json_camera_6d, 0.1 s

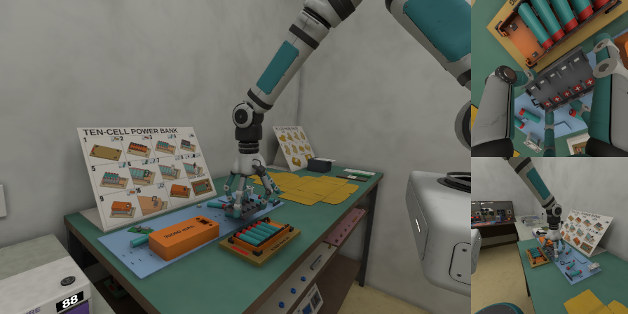R 43 132 693, 3 98 20, -76 -10 64, 77, tips 0 -46 147, 100 -32 139, 27 38 147, -27 38 146, -105 -35 136. Base. Camera 305, 3 -99 -16
{"arm": {"position": [0.043, 0.132, 0.693], "rotation": [-0.645, 0.169, -0.745, -0.764, -0.105, 0.637], "gripper": 0.077, "thumb": [0.000, -0.046, 0.147], "index": [0.100, -0.032, 0.139], "middle": [0.027, 0.038, 0.147], "ring": [-0.027, 0.038, 0.146], "little": [-0.105, -0.035, 0.136]}, "base": [0.000, 0.000, 0.000]}

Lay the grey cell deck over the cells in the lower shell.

{"arm": {"position": [0.056, 0.140, 0.643], "rotation": [-0.645, 0.165, -0.746, -0.764, -0.099, 0.638], "gripper": 0.062, "thumb": [0.000, -0.042, 0.146], "index": [0.100, -0.032, 0.139], "middle": [0.025, 0.034, 0.146], "ring": [-0.026, 0.034, 0.146], "little": [-0.106, -0.035, 0.136]}, "base": [0.000, 0.000, 0.000]}
